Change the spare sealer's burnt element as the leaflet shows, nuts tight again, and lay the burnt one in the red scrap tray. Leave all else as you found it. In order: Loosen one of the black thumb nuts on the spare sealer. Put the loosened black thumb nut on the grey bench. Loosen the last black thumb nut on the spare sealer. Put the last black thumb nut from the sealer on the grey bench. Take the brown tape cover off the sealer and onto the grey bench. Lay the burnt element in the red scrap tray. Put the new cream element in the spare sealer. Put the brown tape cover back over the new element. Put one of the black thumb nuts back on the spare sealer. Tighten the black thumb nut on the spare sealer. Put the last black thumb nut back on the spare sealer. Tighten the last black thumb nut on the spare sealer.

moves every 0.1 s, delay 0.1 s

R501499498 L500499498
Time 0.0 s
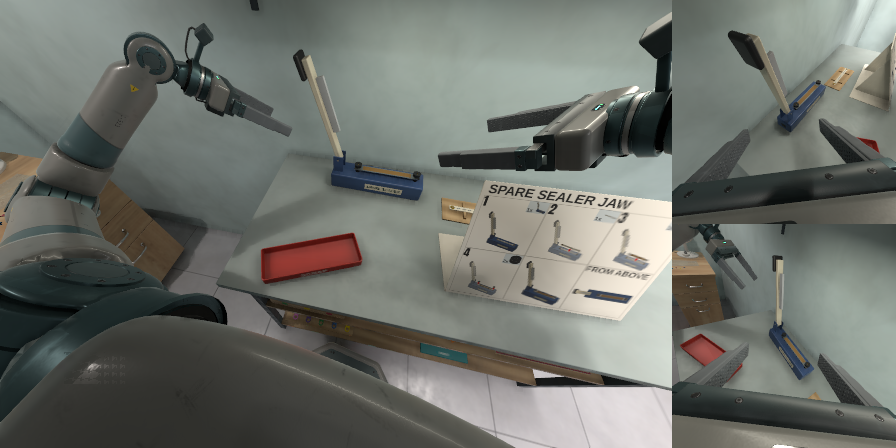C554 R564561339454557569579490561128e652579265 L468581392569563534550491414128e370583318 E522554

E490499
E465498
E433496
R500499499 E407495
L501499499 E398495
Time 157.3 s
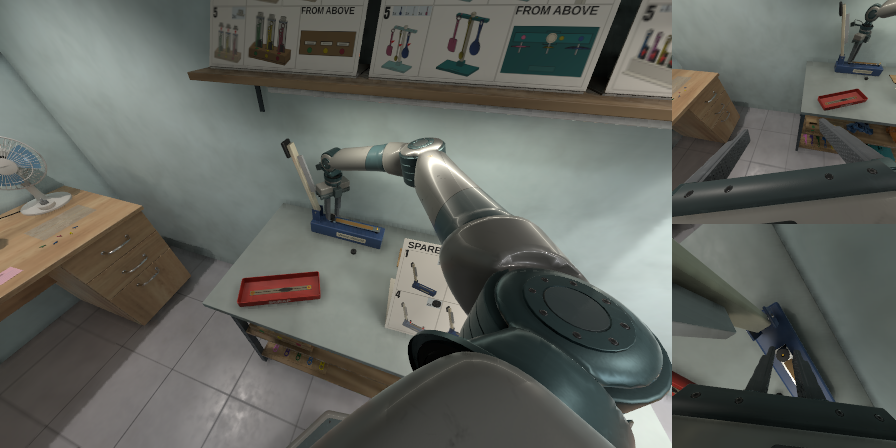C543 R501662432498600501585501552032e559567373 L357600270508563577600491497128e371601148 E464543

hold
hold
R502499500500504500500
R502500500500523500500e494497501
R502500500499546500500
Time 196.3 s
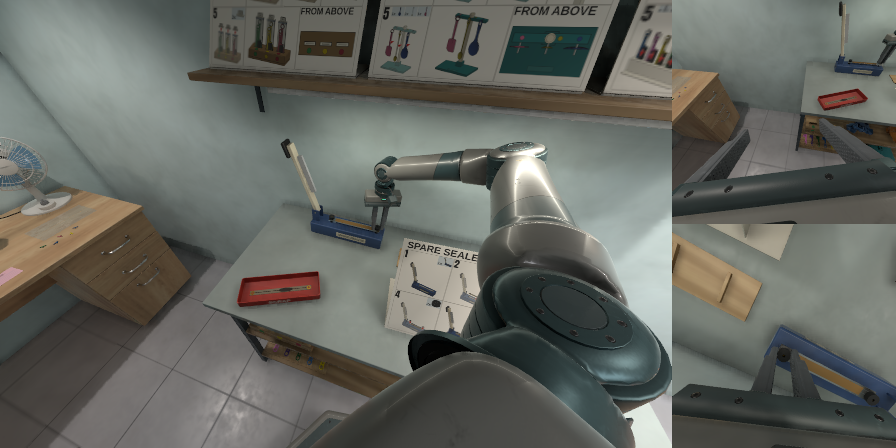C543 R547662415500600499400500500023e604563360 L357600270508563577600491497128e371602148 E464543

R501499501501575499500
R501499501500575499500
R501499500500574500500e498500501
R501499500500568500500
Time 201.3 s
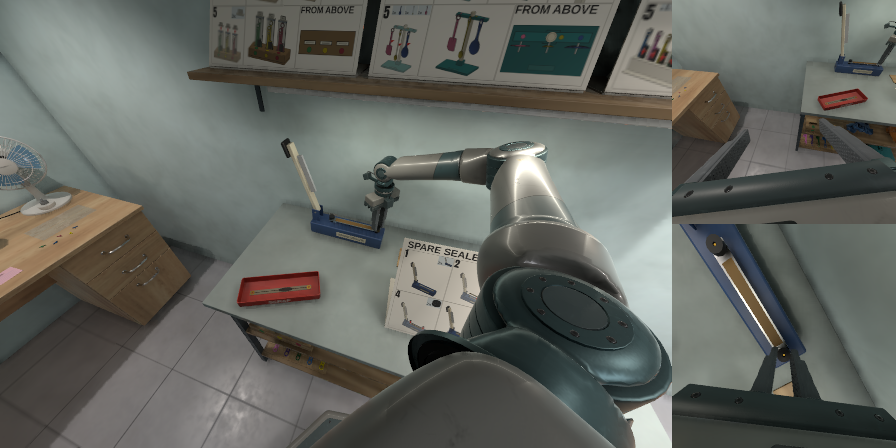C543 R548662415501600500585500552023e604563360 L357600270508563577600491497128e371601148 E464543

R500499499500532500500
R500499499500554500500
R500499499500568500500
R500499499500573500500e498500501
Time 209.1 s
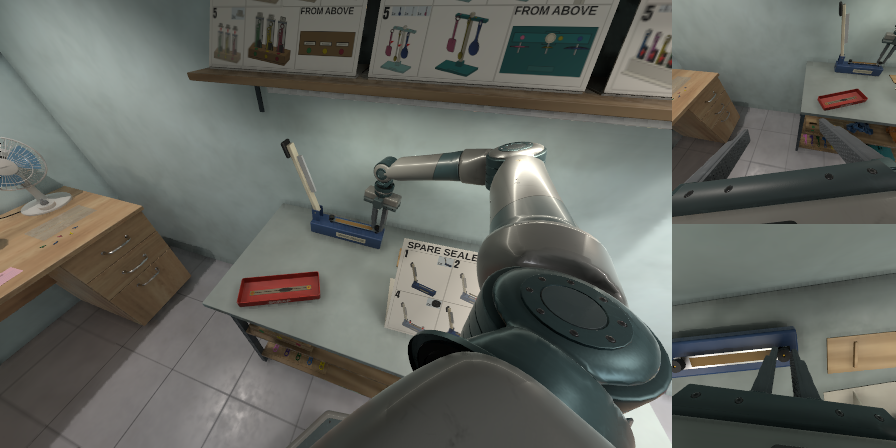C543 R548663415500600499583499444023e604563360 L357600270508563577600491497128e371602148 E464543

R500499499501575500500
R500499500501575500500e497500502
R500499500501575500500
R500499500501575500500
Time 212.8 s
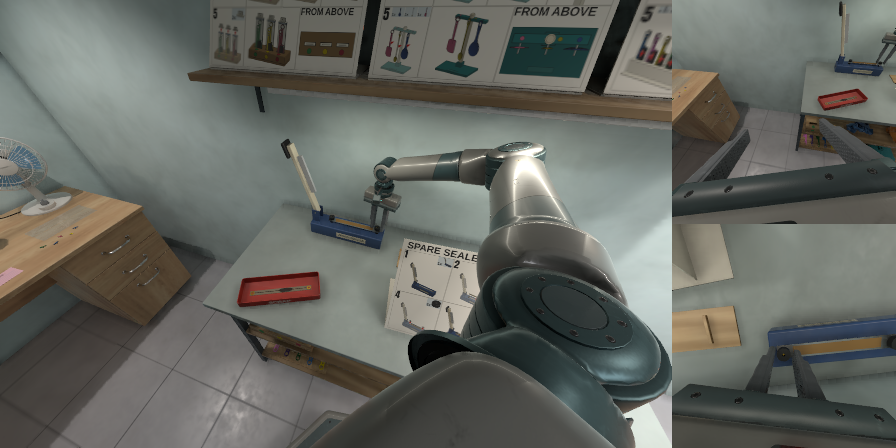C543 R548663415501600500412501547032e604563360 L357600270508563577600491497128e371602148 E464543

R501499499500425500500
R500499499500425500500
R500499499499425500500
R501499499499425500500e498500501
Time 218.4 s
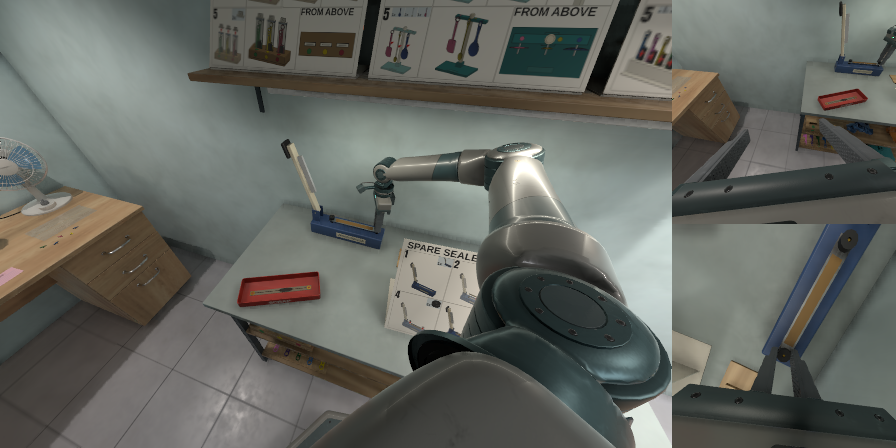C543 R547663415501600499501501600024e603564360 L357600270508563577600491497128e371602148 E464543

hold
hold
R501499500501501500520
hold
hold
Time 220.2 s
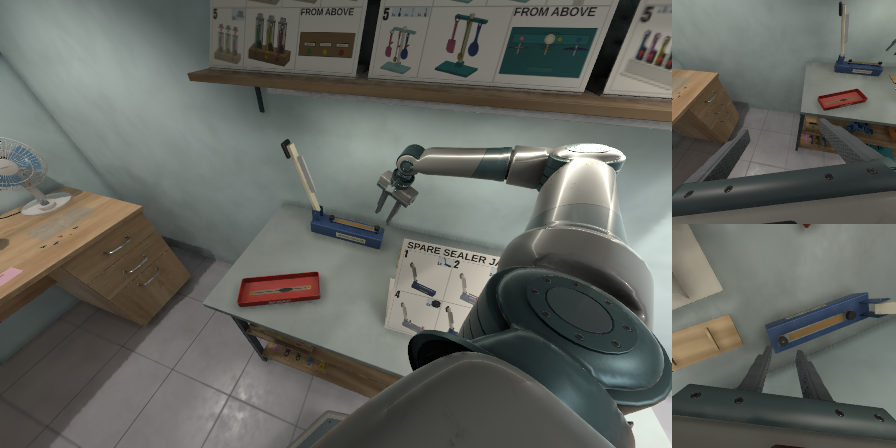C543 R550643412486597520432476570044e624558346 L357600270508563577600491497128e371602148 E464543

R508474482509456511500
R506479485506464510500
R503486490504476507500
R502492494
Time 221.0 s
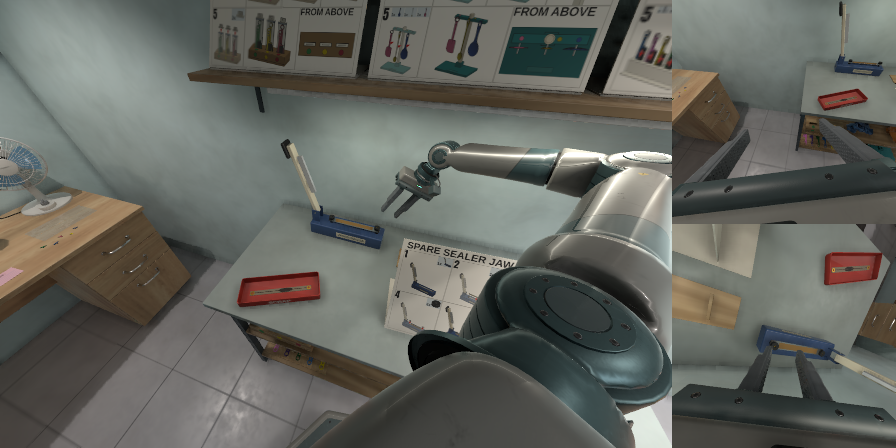C543 R553633405460590514410458514044e636556333 L357600270508563577600491497128e371602149 E464543

hold
hold
hold
hold
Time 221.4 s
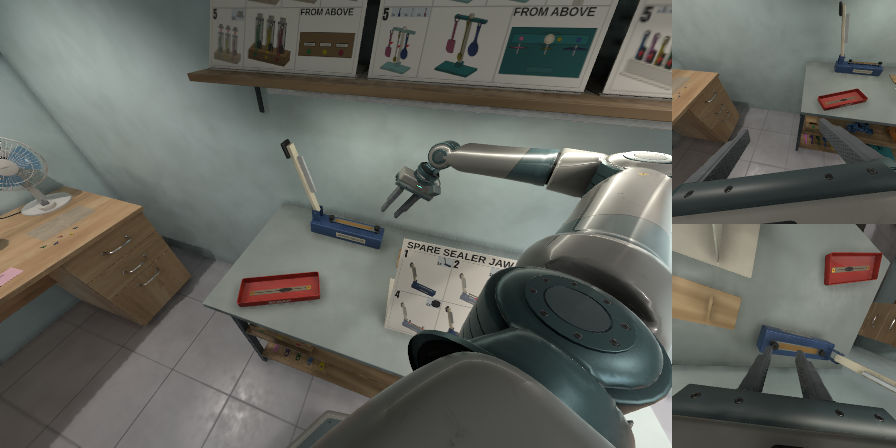C543 R553633405460590514410458514044e636556333 L357600270508563577600491497128e371602149 E464543

hold
hold
hold
hold
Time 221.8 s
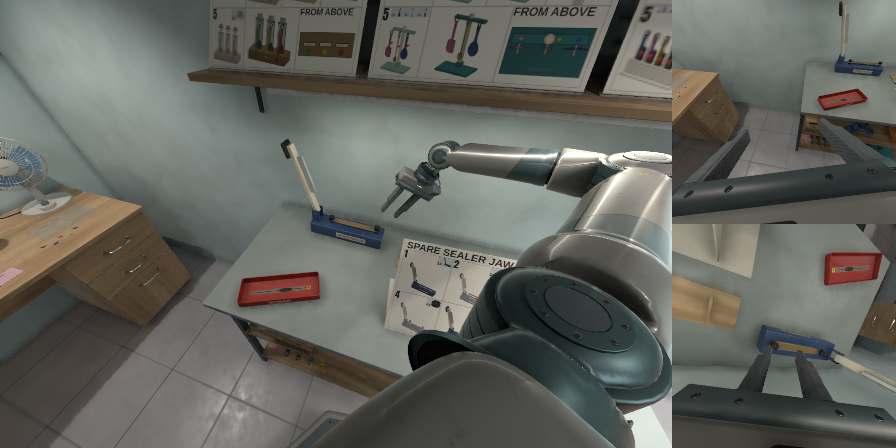C543 R553633405460590514410458514044e636556333 L357600270508563577600491497128e371602148 E464543

done
